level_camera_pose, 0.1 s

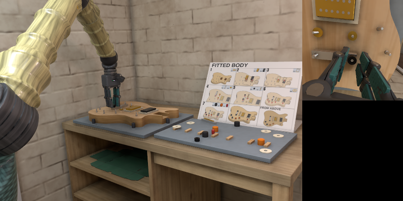R -211 285 1426, 0 100 0, -78 0 -62, 27. Camera 1257, -1 20 98, 100 6 0
R447571606500600500422500438027

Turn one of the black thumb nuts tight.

R448571606500600500459500409027
